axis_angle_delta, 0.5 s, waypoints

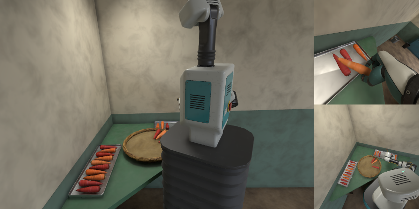R 240 -562 104, 12 -7 -99, -59 -81 -1, 14, tips 15 27 124, 16 67 125, 7 45 62, -10 43 55, -22 42 51. Base. Camera -201 662 717, 50 -80 -34, -86 -52 -5

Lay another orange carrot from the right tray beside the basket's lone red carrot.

position: 3.4 10.3 0.0; rotation: 0.04 -0.01 1.00 37.9; gripper: 0.0; thumb: 0.2 1.9 -0.6; index: 0.2 -2.0 -0.6; middle: 0.0 0.0 0.0; ring: 0.0 0.0 0.0; little: 0.1 0.0 0.0
